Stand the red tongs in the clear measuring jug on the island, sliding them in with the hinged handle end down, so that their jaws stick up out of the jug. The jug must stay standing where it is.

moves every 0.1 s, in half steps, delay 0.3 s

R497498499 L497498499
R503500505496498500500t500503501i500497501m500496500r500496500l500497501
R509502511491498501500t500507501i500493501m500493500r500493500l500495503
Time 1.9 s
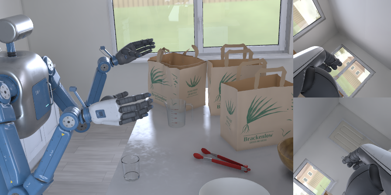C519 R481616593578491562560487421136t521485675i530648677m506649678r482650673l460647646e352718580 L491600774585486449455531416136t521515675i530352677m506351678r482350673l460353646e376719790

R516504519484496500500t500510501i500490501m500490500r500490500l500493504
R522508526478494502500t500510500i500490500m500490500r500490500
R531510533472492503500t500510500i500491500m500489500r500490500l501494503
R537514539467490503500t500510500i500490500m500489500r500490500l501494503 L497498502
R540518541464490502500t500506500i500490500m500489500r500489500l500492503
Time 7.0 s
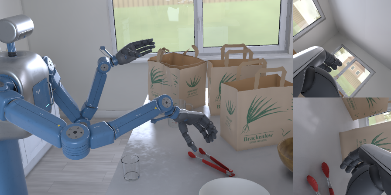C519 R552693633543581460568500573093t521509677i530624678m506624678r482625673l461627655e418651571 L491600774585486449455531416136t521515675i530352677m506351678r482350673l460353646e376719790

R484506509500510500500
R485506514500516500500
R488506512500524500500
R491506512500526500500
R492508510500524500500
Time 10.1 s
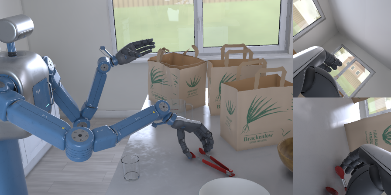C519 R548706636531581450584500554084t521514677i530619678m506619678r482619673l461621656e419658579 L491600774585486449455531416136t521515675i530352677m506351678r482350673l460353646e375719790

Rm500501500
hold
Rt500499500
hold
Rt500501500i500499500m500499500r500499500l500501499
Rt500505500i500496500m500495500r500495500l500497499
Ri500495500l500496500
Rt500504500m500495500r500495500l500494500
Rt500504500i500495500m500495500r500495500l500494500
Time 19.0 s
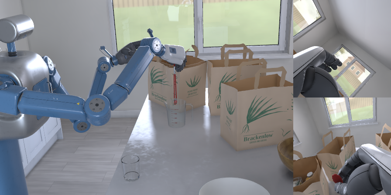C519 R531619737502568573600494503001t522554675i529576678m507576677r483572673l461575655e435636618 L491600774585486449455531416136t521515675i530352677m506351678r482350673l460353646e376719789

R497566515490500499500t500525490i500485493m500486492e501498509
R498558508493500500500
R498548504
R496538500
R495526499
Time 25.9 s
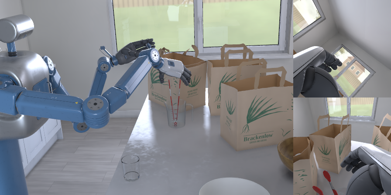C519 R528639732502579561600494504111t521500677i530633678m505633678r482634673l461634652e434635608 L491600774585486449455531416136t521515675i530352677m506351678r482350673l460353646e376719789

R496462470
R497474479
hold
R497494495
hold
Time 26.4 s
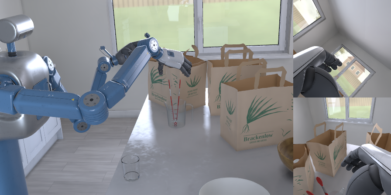C519 R528624720502579561600494504115t521498677i530634678m505634678r482635673l461635652e434627600 L491600774585486449455531416136t521515675i530352677m506351678r482350673l460353646e376719790

hold
hold
hold
hold
hold
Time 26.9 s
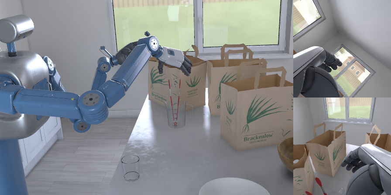C519 R528623719502579561600495505115t521499677i530634678m505634678r482635673l461635652e434626600 L491600774585486449455531416136t521515675i530352677m506351678r482350673l460353646e376719790

hold
hold
hold
hold
hold
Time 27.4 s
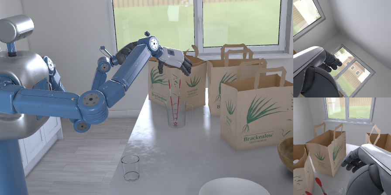C519 R528623719502579561600495505115t521499677i530634678m505634678r482635673l461635652e434626600 L491600774585486449455531416136t521515675i530352677m506351678r482350673l460353646e376719790

done
